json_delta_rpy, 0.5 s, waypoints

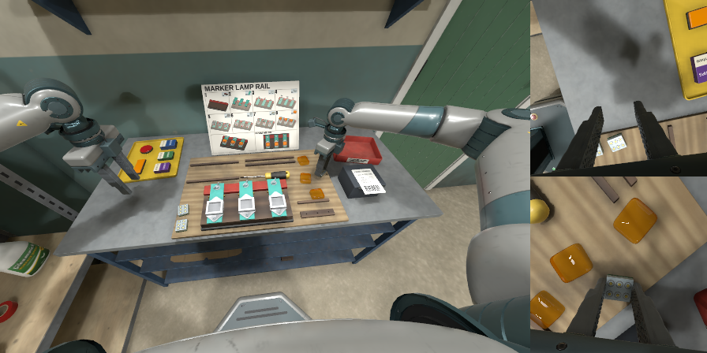R 609 -298 32, 0 0 -100, 64 -77 0, 37. L 517 367 148, 0 0 -100, 100 -8 0, 45. Base. Camera 133 -8 573, 65 -7 -76, -11 -99 0

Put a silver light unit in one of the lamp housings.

{"right": {"position": {"x": -28.0, "y": 38.6, "z": 77.6}, "rotation": {"roll": 0.0, "pitch": -0.2, "yaw": -7.0}, "grip": 0.00}, "left": {"position": {"x": 0.0, "y": 0.1, "z": 0.0}}}
